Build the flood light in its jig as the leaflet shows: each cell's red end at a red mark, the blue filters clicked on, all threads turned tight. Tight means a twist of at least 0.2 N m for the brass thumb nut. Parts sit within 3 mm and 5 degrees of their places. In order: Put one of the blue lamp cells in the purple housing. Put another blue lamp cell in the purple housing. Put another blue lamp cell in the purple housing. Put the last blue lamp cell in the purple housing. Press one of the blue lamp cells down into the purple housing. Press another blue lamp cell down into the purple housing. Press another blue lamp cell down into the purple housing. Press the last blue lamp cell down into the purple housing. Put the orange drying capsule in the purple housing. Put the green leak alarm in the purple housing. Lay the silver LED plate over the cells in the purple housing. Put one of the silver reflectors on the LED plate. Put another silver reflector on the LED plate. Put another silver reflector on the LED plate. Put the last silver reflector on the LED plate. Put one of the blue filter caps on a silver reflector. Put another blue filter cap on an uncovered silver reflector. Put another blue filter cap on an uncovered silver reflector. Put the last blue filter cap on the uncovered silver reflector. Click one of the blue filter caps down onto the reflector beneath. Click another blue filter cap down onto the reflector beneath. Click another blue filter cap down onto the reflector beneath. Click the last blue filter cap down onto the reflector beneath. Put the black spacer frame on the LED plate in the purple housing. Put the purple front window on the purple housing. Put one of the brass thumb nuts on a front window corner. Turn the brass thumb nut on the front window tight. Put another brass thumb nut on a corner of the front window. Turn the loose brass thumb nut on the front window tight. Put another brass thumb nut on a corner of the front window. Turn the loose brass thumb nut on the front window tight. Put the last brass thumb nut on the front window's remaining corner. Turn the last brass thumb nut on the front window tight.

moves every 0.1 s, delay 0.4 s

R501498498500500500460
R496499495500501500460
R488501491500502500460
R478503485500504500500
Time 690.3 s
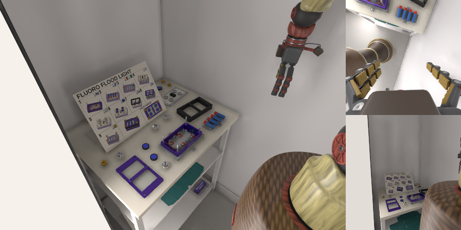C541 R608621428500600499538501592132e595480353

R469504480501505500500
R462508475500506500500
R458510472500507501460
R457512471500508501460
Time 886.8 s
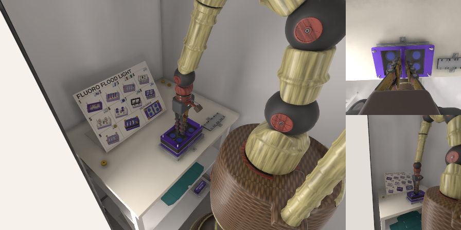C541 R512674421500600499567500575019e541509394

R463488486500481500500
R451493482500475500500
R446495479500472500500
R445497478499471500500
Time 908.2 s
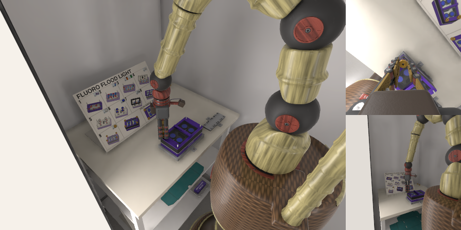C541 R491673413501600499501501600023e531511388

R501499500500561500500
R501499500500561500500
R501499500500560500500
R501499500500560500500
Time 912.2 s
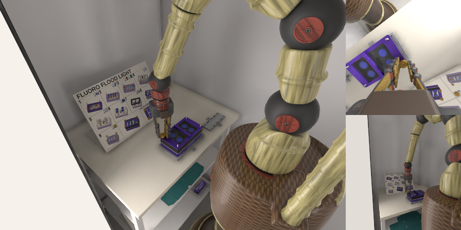C541 R490673413501600500405501468024e531511388

R501499500500549500500
R501499501500559500500
R501499501500560499500
R501499501500560499500
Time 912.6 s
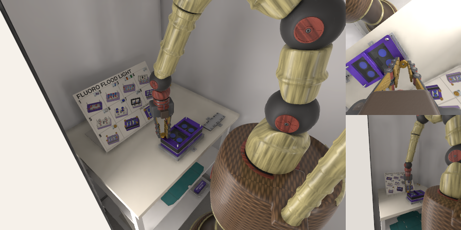C541 R490673413501600499405500468023e531511388

R501499500500560500500
R501499500500561500500
R501499500500561500500
R502499500500560500500
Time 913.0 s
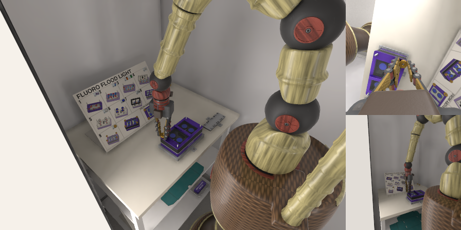C541 R490673413501600500411501545023e531511388

R502499500500560500500
R502498500500560500500
R502498500500560500500
R501498500500560500500
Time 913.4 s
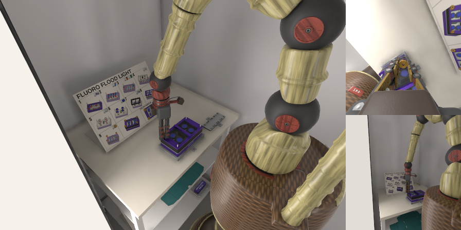C541 R490673413501600500479500598023e531511388

R501498500500561500500
R501498499500561500500
R501498499500560500500
R501498499500560500500
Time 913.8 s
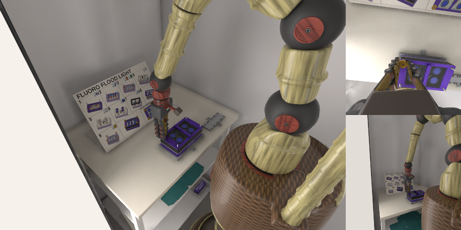C541 R490673413501600500562500578023e531511388

R501498499500560500500
R501498499500560500500
R501498500500560500500
R501498500500556500500
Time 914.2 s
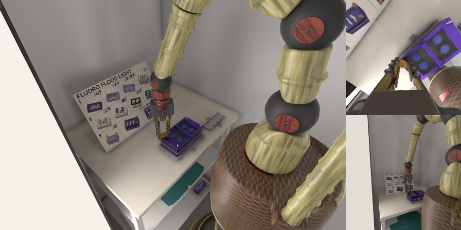C541 R491673413500600500600500501023e531511388

R501498500500551500500
R501498500500546500500
R500498500499539500500
R501498500500524500500
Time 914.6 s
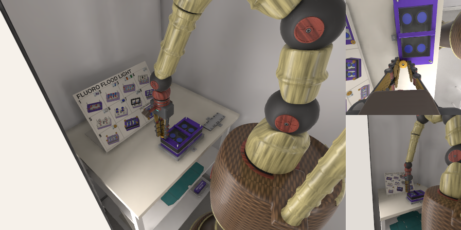C541 R491673413501600500564499423023e531511388

hold
R502498499500502500500
hold
hold
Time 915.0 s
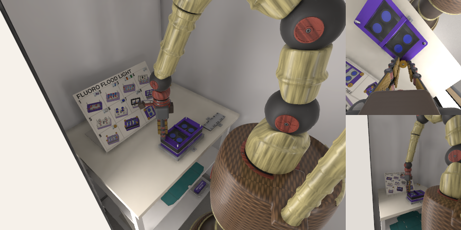C541 R490673413501600499503499400023e531511388

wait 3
R502498499500510500500
R502498499500519500500
R502499499500520500500
R502499499499516499500
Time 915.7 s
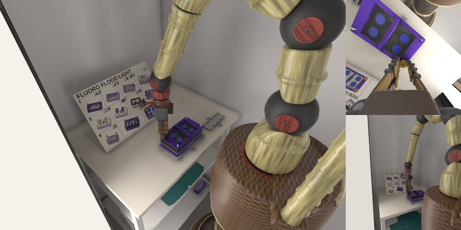C541 R490673413501600500495500400023e531511388

R502499499499510499500
hold
hold
R502499499500502500500
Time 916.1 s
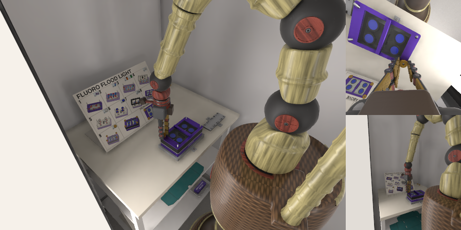C541 R490673413500600500474500403023e531511387

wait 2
R502498499500501500510
hold
R502497499
hold
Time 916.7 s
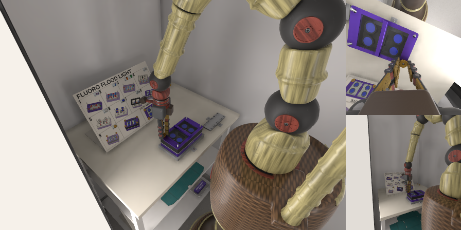C541 R490673413501600499469500405023e531511388

R502497499500501500500
R501496500
R501489502500499500500
R503481507500496500503
R510481521500487500500
R518485536500477500500
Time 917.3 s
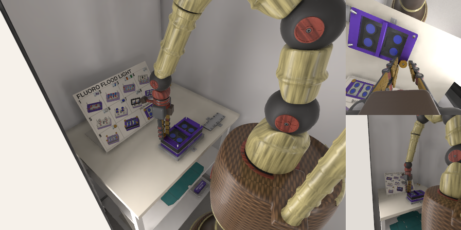C541 R491673413501600499468500405033e531511387

R521488549500469500500
R521488555500464500500
R518488558500462500500
R515489558501461500500
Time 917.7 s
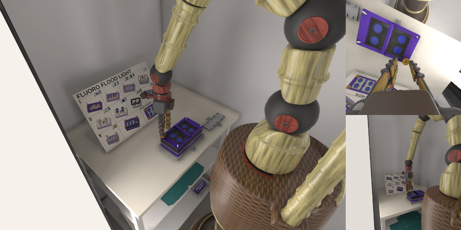C541 R492667416501600500476500403036e536508387

R511489558501459499500
R506489559501458499500
R501489559501458500500
R497490559501458500500
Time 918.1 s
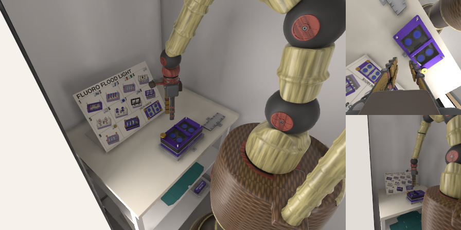C541 R500662439500600499526499403036e542507397

R492491558501458500500
R487491556501458500500
R482491555501458500500
R479493553501459500500
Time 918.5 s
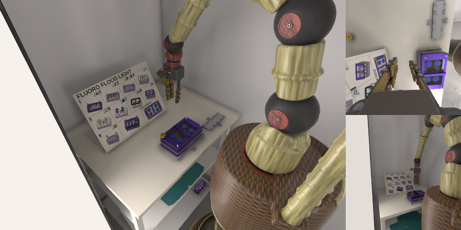C541 R502659461500600498571499430036e543511409

R475497551501460501500
R473504548501462501500
R474520541501467501500
R476536532502473501500
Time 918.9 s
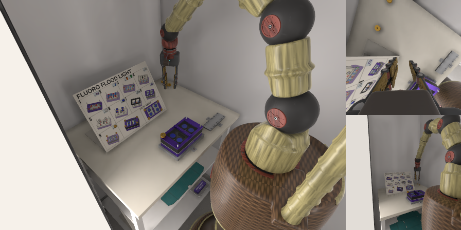C541 R496655489501600498600499492036e540520421

R478543526502477501500
R479540522502480501500
R483535517501484501500
R487530513501488501500
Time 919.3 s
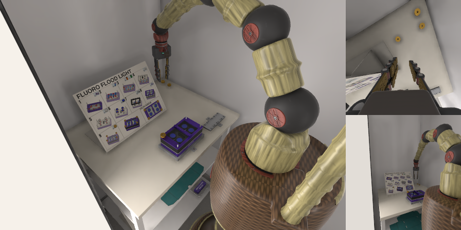C541 R485658510501600498589500545036e533536434

R492523508501493501500
R496518502501496501500
R499512499
R500507498
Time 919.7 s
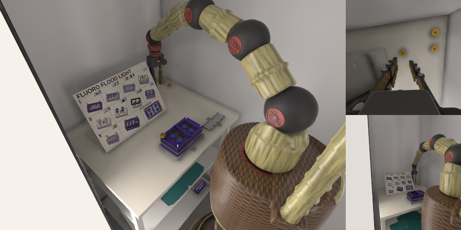C541 R477674520501600498573500568036e526557443

R501504498
R500502499
hold
hold
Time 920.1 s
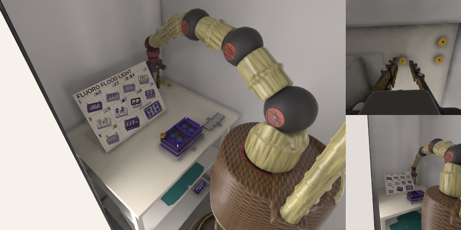C541 R473684524501600498566501575036e524566446

R501497498
hold
hold
hold
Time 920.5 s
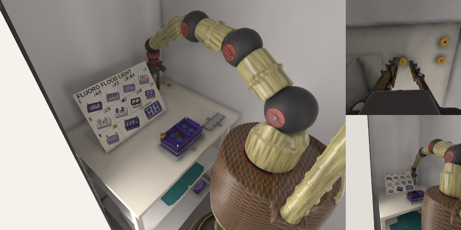C541 R473687524501600499566501575036e524567446

hold
hold
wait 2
R501497497
hold
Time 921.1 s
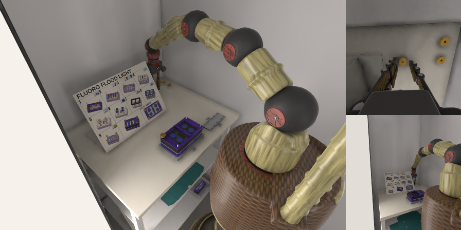C541 R473687524500600499566501575036e524567446

hold
R501498498
hold
R501499498
R501504498
R500509498
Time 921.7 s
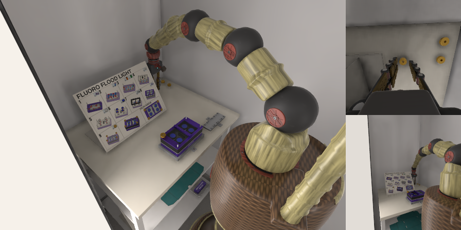C541 R473687523500600499566501575036e524567446

R500510498
R500507499501500500481
R501504498
R501501498
hold
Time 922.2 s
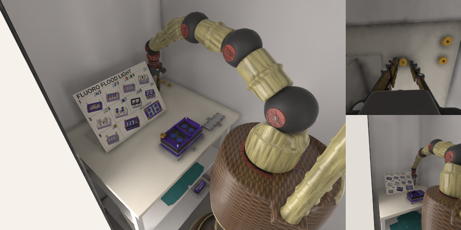C541 R473690523501600499566501575036e523568446

hold
hold
hold
R503489497500498500500
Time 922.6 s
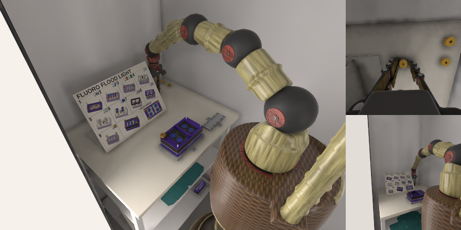C541 R473692523501600500566500575033e523570446

R507480494500495500500
R518474484500484500490
R530476473500472500500
R537476464500462500500
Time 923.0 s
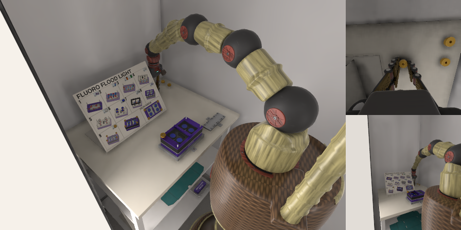C541 R473692523501600499566500575023e523570446

R540477459499457499500
R539478455499455499500
R537479453499454499500
R534479451499453499500
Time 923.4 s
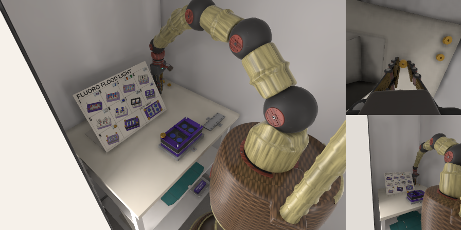C541 R482683515500600500541500591023e527555442

R532480449499453499500
R529481447499452499500
R526481445499452499500
R522482443499452499500
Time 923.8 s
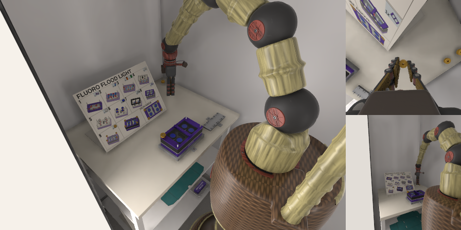C541 R499674497500600500475500597023e536534432

R520483442499453499500
R516485444499455499500
R512487447499458499500
R509490453498464499500
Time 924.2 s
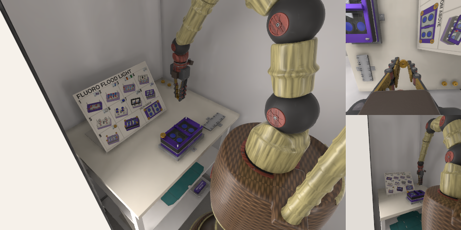C541 R511666474500600500418500558023e545518418

R506494462499471500500
R503501475499481500500
R501508485499490500500
R501510494499496500500
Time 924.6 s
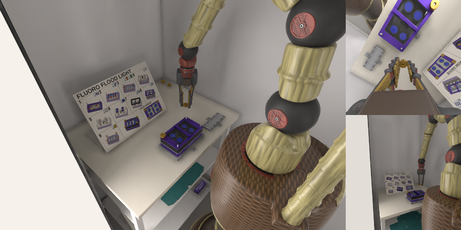C541 R518661451501600501400501498023e550507403

R501508498
R501504500500500500500
R501501499
hold
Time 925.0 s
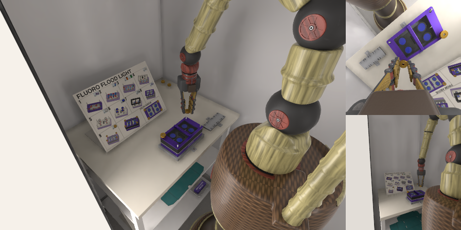C541 R519662442501600500403501474023e551505397

hold
hold
hold
hold
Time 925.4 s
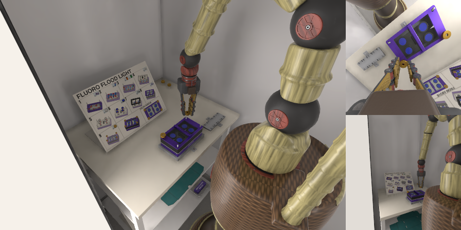C541 R519665442501600499404501473023e550507399

hold
hold
R501499499
hold
R500499499
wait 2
R499503503
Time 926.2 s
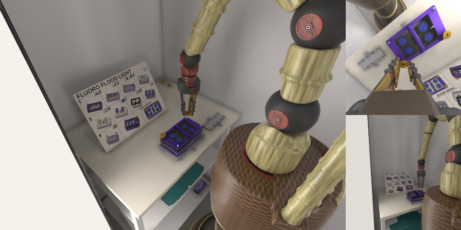C541 R519665442501600499404501473023e550507399

R498507506
R499508505
R500507502
R501505499
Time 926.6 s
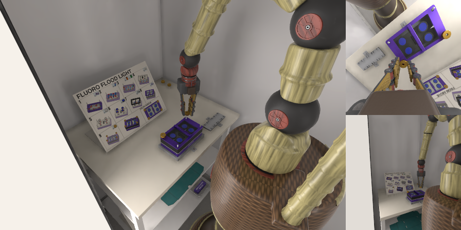C541 R519665442501600499404501473023e550507399

R501503498
R501503498
R501504498
hold
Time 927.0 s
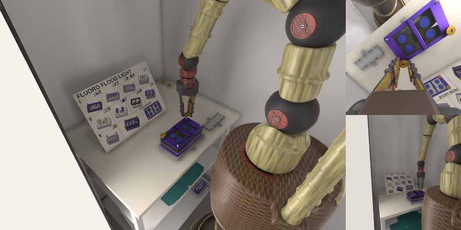C541 R518669444501600499404501473023e548509402

R500499499
hold
hold
R501501499500505500500
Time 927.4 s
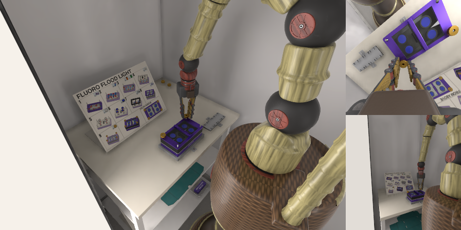C541 R518672444501600499404501473023e547511404

R501504499500513500500
R500503499500531500500
R500500499501550500500
R500500499501559500500
R500500499501561500500
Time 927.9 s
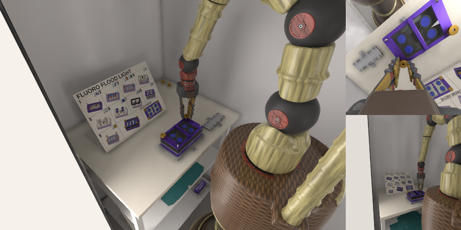C541 R518672444501600499403501475023e547511404

R500500499500561500500
R500500499500561500500
R500500499501562500500
R500500499501562500500
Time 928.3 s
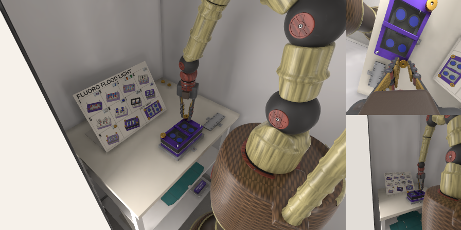C541 R518673444501600499407501537023e547512404

R500500499500561500500
R500500499500561500500
R500500499501561500500
R500500499501561500500
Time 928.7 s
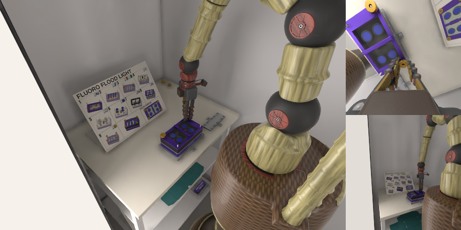C541 R518673444501600499471501596023e547512404

R500500499501562500500
R500500499501562500500
R500500499501561500500
R500500499501561500500
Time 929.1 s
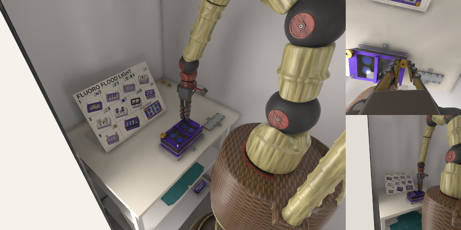C541 R518673444501600499547500588023e547512404

R500500499501562500500
R500500499501562500500
R500500499501561500500
R500500499500558500510
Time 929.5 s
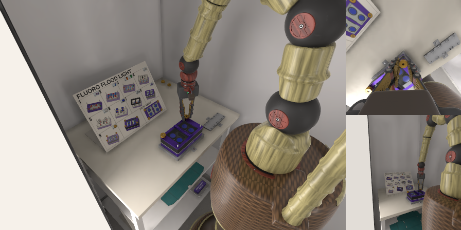C541 R518673444501600499600499507023e547512404

R500500499500545500500
R500500499500528500500
R501499499500509500500
R501498499500491500500
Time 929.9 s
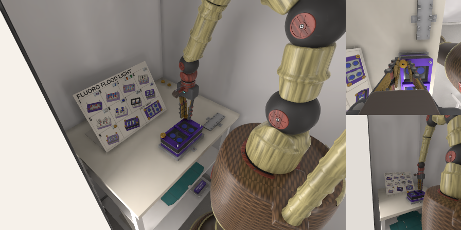C541 R518673444501600500567499426023e547512404

R501498499500468500500
R501498498500449500500
R501498498500441500500
R501499499500439500500
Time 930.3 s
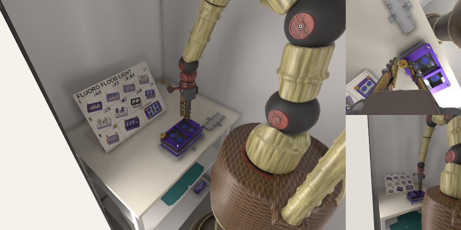C541 R518673444501600499529499404033e547512404

R501499499500439500500
R501498499500439500500
R501498499500439500500
R501498499500439500500
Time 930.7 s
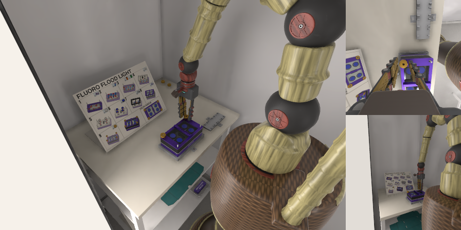C541 R518673444501600499581499441033e547512404

R500499499499440500500
R500499500499440500500
R500499500500439500500
R501498499500439501500
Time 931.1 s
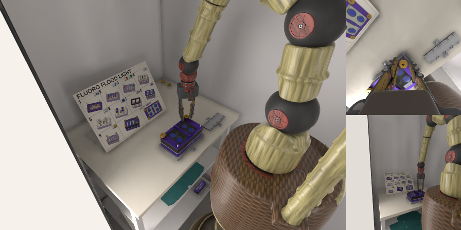C541 R518673444501600500596499527033e547512404

R501498498500439500500
R501498499500439500500
R500498499500439500500
R500498499500440500500
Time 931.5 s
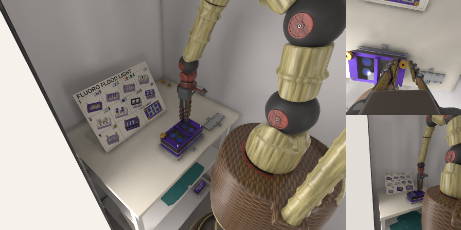C541 R518673444501600499540500592033e546512405

R500498499500440500500
R500499499500439500500
R500499499500439500500
R501498499500441500484
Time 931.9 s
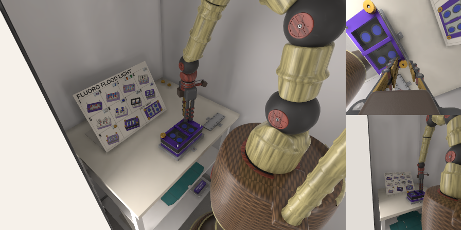C541 R518673444501600499463501593033e546512405

R501498499500451501500
R501498498500463501500
R501498498500479500500
hold
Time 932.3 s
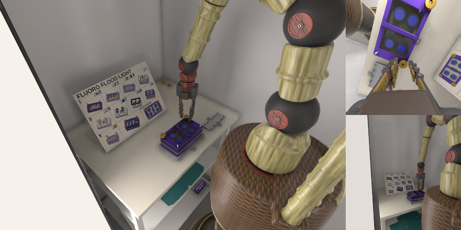C541 R518673444501600500402501518033e546512405

R500499499
hold
hold
hold
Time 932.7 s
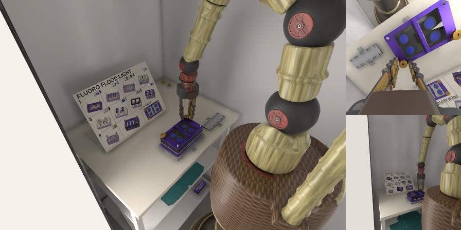C541 R518673444501600500407500463031e547512404

R500499499500525500490
R500499499500550500500
R500499499500560500500
R500499499500560500500
